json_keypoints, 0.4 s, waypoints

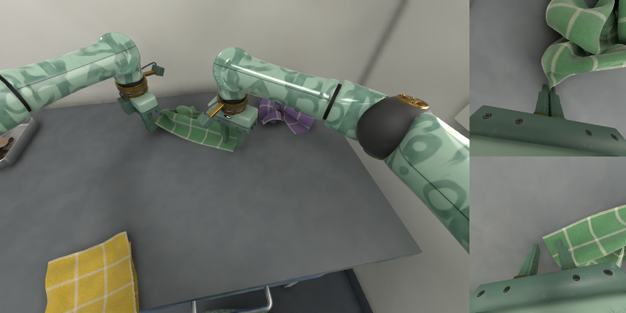R 550 4 889, 0 0 -100, 50 87 0, 33. L 607 244 891, 0 1 -100, -70 -71 0, 2. Base. Head 0 52. Camera 159 0 1323, 61 0 -79, 0 -100 0
{"right": {"points": [550.4, 4.0, 1009.0, 537.0, -18.6, 889.0, 563.3, 27.4, 889.1]}, "left": {"points": [606.6, 243.3, 1011.4, 599.0, 236.1, 891.3, 614.4, 251.8, 891.4]}, "base": [0.0, 0.0, 0.000], "head": [-0.002, 0.908]}

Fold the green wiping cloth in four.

{"right": {"points": [549.1, 11.7, 1006.2, 538.1, -11.7, 886.1, 561.2, 36.0, 886.4]}, "left": {"points": [606.8, 243.8, 1011.1, 599.8, 237.2, 891.1, 614.0, 251.3, 891.1]}, "base": [0.2, 0.0, 0.000], "head": [-0.001, 0.908]}
